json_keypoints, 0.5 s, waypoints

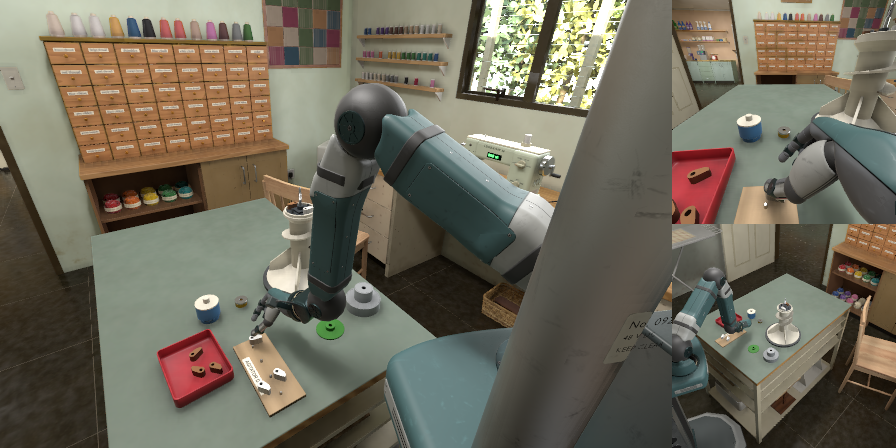R 444 402 53, 0 65 -76, 100 5 3, 17, tips 16 24 125, 15 69 126, 7 43 74. Base. Camera -176 328 635, 87 -16 -46, -17 -99 2
{"arm": {"points": [444.6, 323.7, 144.0, 425.6, 401.3, 52.6, 462.7, 403.0, 53.8], "thumb": [15.6, 24.2, 124.8], "index": [15.3, 69.3, 125.6], "middle": [6.6, 43.5, 74.0]}, "base": [0.0, 0.0, 0.000]}

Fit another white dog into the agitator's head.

{"arm": {"points": [433.2, 321.8, 128.0, 421.6, 399.7, 36.9, 441.6, 400.9, 37.5], "thumb": [16.2, 40.7, 120.7], "index": [17.2, 52.6, 121.4], "middle": [6.5, 43.5, 71.6]}}
